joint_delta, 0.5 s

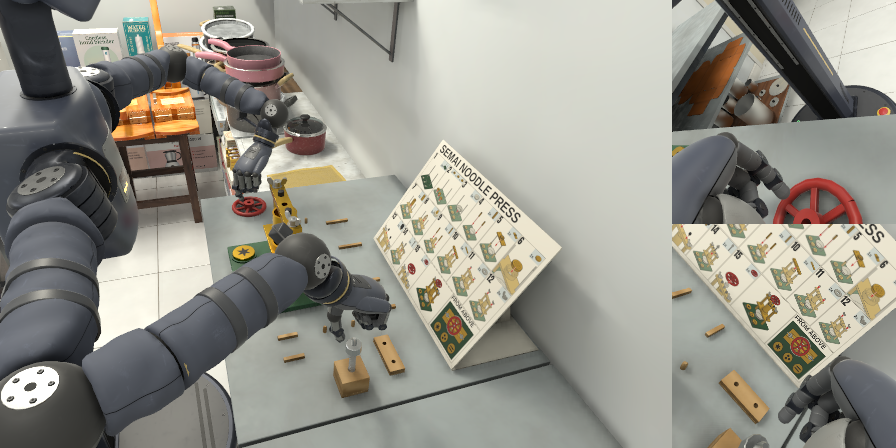R joints 106 91 -109 124 72 -53 26, 452 -363 146, 0 0 -100, 98 22 0, 24, tips 15 20 124, 15 73 126, 6 43 74, -10 40 66, -21 39 59. L joints 84 59 -102 101 120 -83 -107, 392 258 52, 0 0 -100, 80 61 0, 23, tips 15 -21 124, 15 -73 125, 6 -43 74, -10 -41 66, -21 -39 60. Torso joints 638. Base. Camera 224 -850 726, 29 76 -57, 94 -34 4

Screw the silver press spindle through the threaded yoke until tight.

R473492484492474532507501t500500500i500500499m500500500r500500500l500500500 L500500500500500500500501t500500500i500500500m500500500r500500500l500500499 B500500500
